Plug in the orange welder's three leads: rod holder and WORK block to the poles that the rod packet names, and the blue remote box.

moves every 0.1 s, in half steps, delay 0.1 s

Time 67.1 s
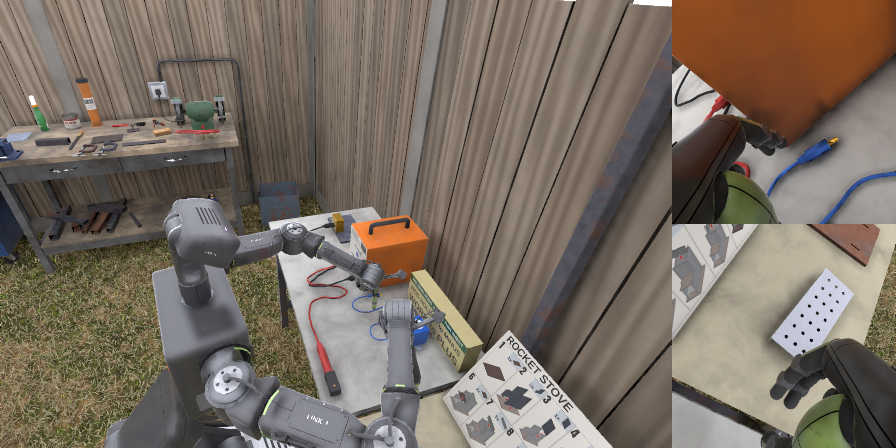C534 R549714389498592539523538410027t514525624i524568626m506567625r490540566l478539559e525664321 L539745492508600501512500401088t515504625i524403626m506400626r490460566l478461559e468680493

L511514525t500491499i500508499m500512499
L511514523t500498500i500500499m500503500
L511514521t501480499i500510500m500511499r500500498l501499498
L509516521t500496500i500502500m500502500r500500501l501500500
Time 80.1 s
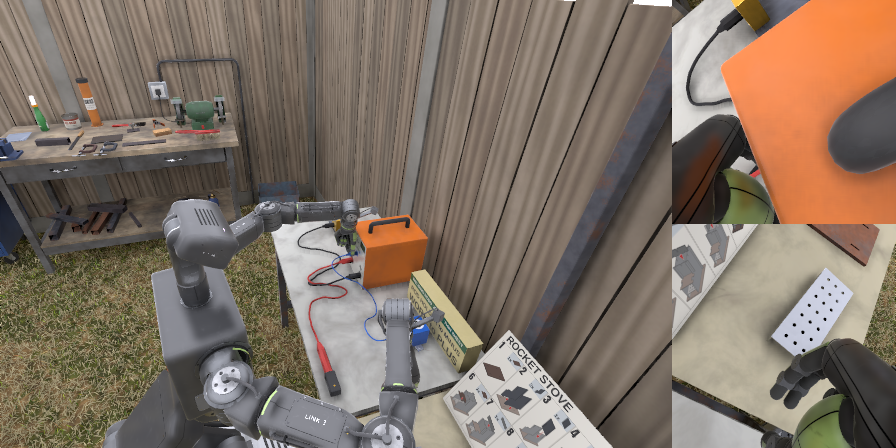C534 R548714389498592539523538410027t514525624i524568626m506567625r490540566l478539559e525665321 L522728536519593468531463412008t512463623i520441625m508440626r490457556l478458551e445674515

L499496494498502498500
L494498497498500500500
L492498497
L491498495
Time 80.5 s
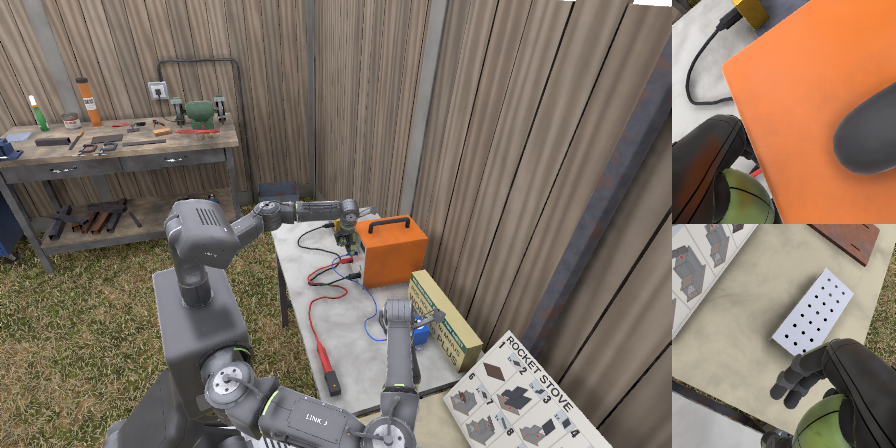C534 R549714389498592539523538410027t514525624i524568626m506567625r490540566l478539559e525665321 L521728536519592467531462413008t513464624i520441625m508440626r490457556l478458551e444674516

Lt505465482i500519493m497520490l501500499
L494498497t505464481i500519492m497520489
Lt505463479i498520491m498521488
Lt503471486i496515493m501517491
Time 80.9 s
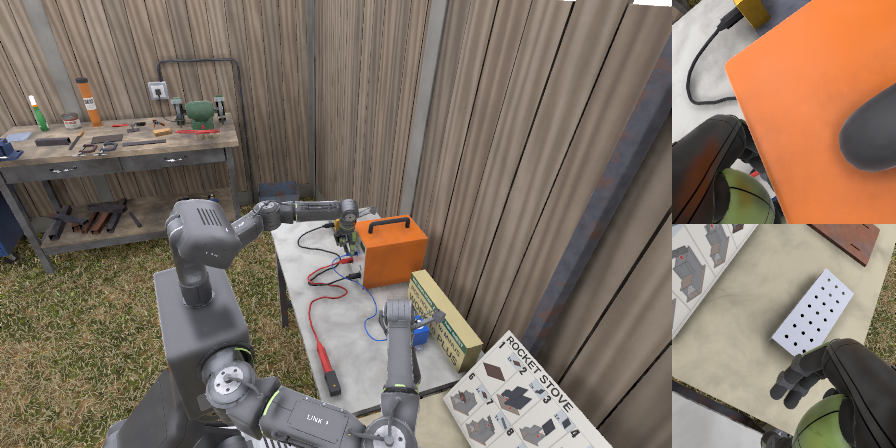C534 R549714389498592539523538410027t514525624i524568626m506567625r490540566l478539559e525665321 L521728536519592467531463413006t515463624i525442625m503442625r490457556l478458551e443674517

L496496499t500490497i498505499m502504499
Lt499502500i501499500m501497501
L496496499t498504500i501497500m500495501
L494492501t498505500i500495500m500493500
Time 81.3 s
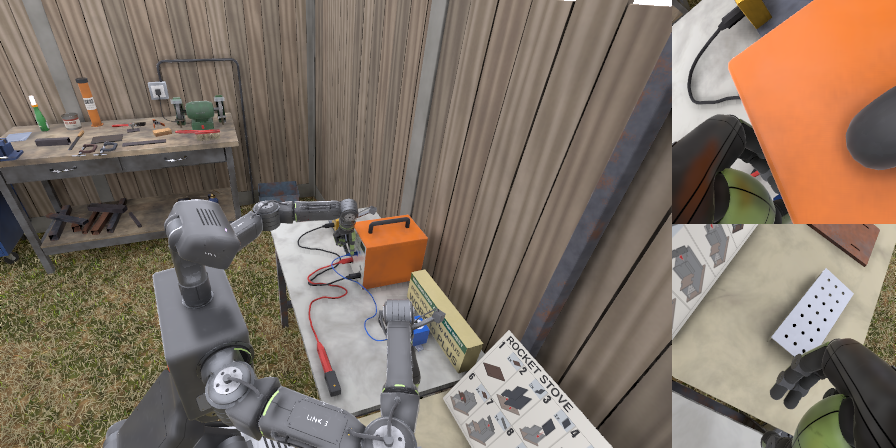C534 R549714389498592539523538410027t514525624i524568626m506567625r490540566l478539559e525665321 L520728536519592467531462413009t516465624i523440626m505440626r490457556l478458550e443674517

L486480504t499510500i501490500m501490500r500502504l501502502
L475466505t500508500i500494500m501494499r500501503l501502505
L449456497r500502507l500501504
L426452488m500501500r500501504l500501506
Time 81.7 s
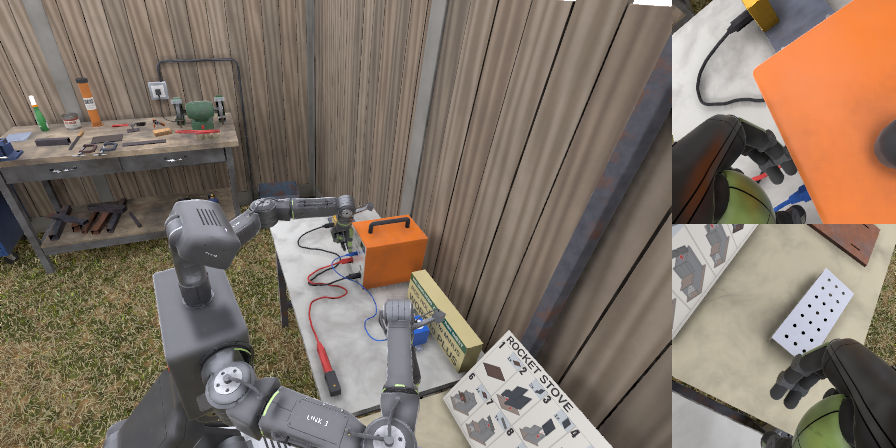C534 R549714389498592539523538410027t514525624i524568626m506567625r490540566l478539559e525665321 L517723536519592467531462413027t514474624i523432625m506431625r490458559l479460554e440672518

L410456480t501500501m500501500l500501504e420482533
L410464476r500500502l500501504
L426476478
L451482482r500500502
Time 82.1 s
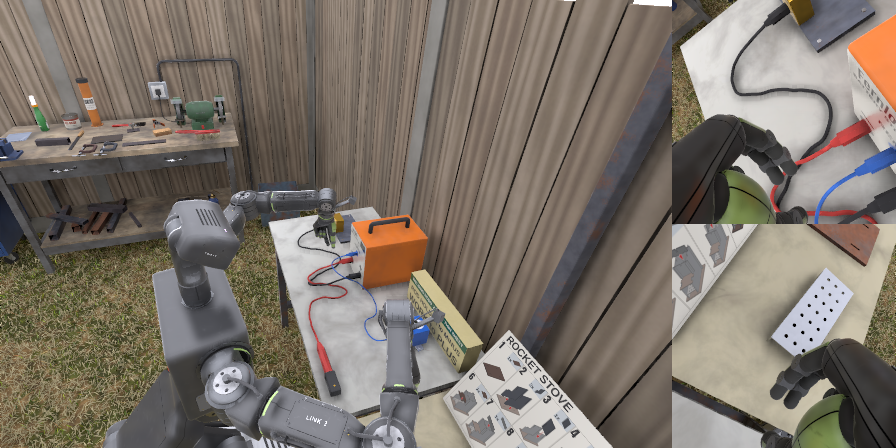C534 R548714389498592539523538410027t514525624i524568626m506567625r490540566l478539559e525665321 L499715532519593467531463412027t515474625i523432625m506432625r490460563l478461559e423669525

L476490489r500500502
hold
hold
L498498500500500502500
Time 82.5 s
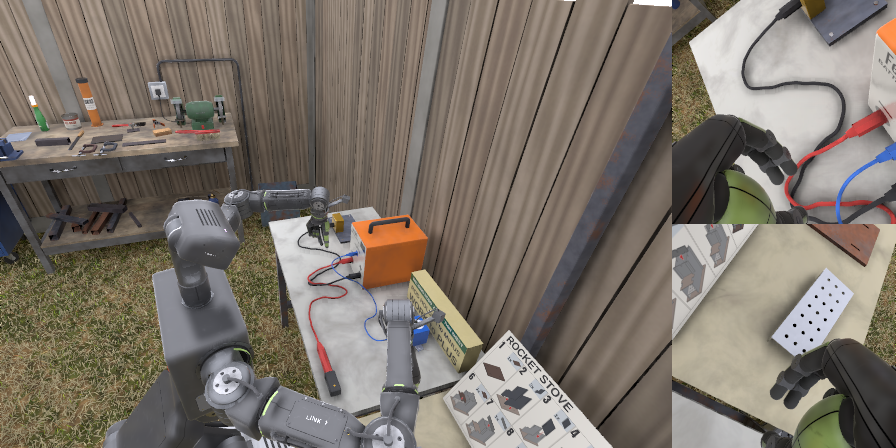C534 R549714389498592539523538410027t514525624i524568626m506567625r490540566l478539559e525665321 L495713531519592467531462413027t515474625i523432625m506432625r490460565l478461560e417669527

hold
L498498498
hold
hold
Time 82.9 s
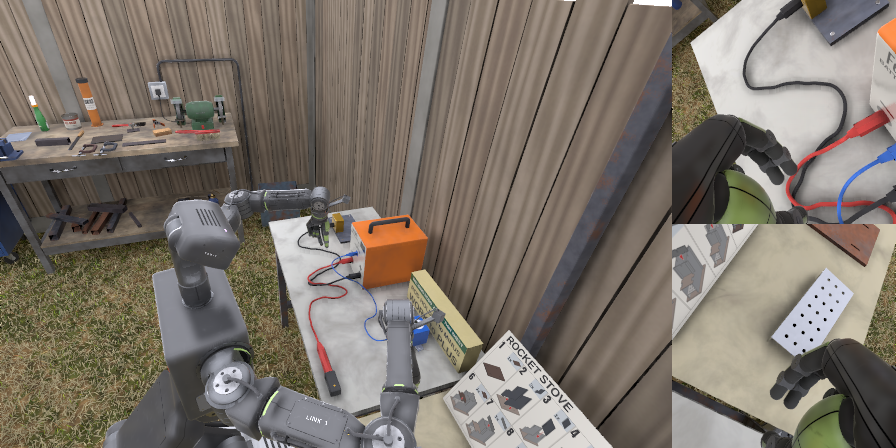C534 R549714389498592539523538410027t514525624i524568626m506567625r490540566l478539559e525665321 L494713531518593467531463413027t515474625i523432625m506432625r490460565l478461560e418669527

hold
hold
hold
hold
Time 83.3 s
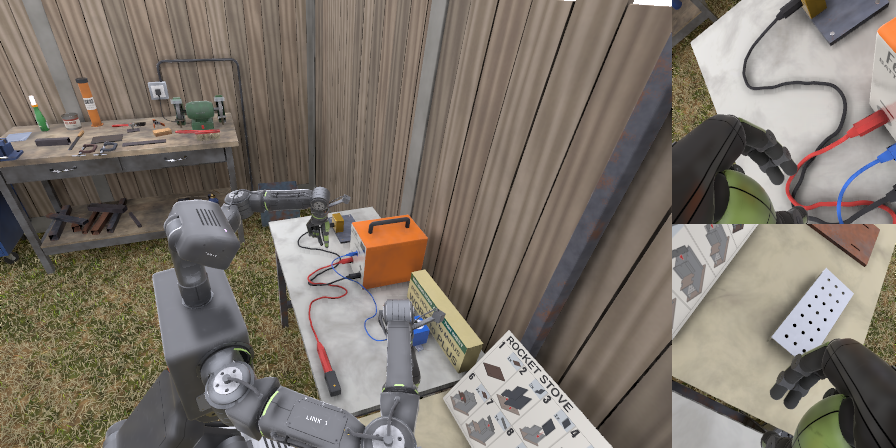C534 R549714389498592539523538410027t514525624i524568626m506567625r490540566l478539559e525665321 L494713531518593467531463413027t515474625i523432625m506432625r490460565l478461560e418669527

hold
hold
hold
hold
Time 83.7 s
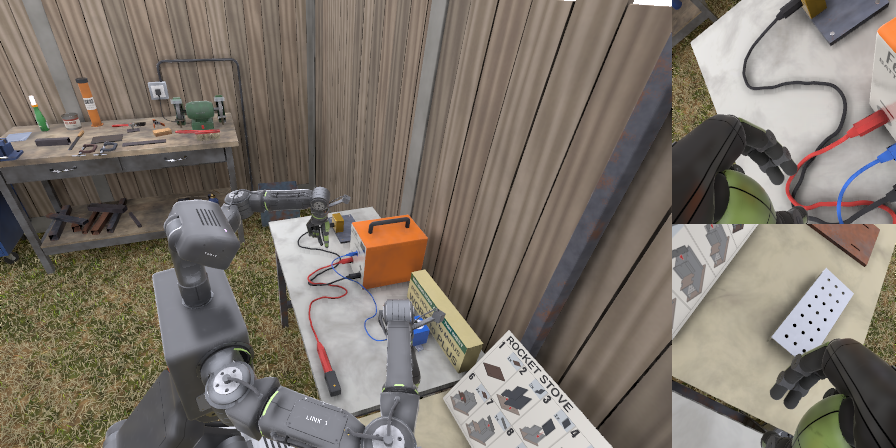C534 R549714389498592539523538410027t514525624i524568626m506567625r490540566l478539559e525665321 L494713531518593467531463413027t515474625i523432625m506432625r490460565l478461560e418669527

done
